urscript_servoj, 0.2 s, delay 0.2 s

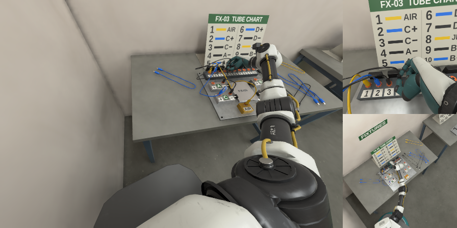R joints 46 63 51 82 -63 9, 545 -667 65, 38 52 -77, 82 -57 2, 2, tips 18 35 107, 19 58 108, 6 45 63, -10 43 56, -22 42 51. Torso joints 208. Base. Head -27 48. Camera 142 -42 487, 46 -30 -84, -45 -89 7
servoj([0.8114, 1.1032, 0.8967, 1.4398, -1.1023, 0.1562])
rq_move(250)
set_thumb([0.018, 0.035, 0.107])
set_index([0.019, 0.058, 0.108])
set_middle([0.006, 0.045, 0.063])
set_ring([-0.010, 0.043, 0.056])
set_little([-0.022, 0.042, 0.051])
set_torso([0.208])
set_base([0.000, 0.000, 0.0000])
set_head([-0.4687, 0.8382])

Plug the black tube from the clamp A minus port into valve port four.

servoj([0.7957, 1.1048, 0.9039, 1.4490, -1.0919, 0.1582])
rq_move(255)
set_thumb([0.019, 0.042, 0.103])
set_index([0.020, 0.051, 0.104])
set_little([-0.021, 0.041, 0.051])
set_base([0.000, 0.000, 0.0002])
